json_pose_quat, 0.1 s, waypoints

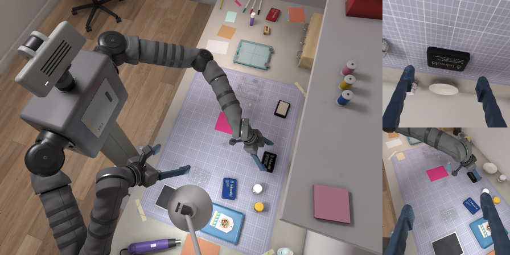R 415 -87 386, 34 65 -68, 93 -32 17, 124. L 746 154 71, 57 0 -82, 0 100 0, 116. Camera 628 -320 1262, -20 38 -90, 94 34 -6
{"right": {"position": [0.415, -0.087, 0.386], "rotation": [0.168, -0.725, -0.559, -0.366], "gripper": 0.124}, "left": {"position": [0.746, 0.154, 0.071], "rotation": [0.301, 0.001, 0.954, -0.001], "gripper": 0.116}}

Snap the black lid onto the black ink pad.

{"left": {"position": [0.759, 0.154, 0.053], "rotation": [0.303, 0.005, 0.953, -0.001]}}
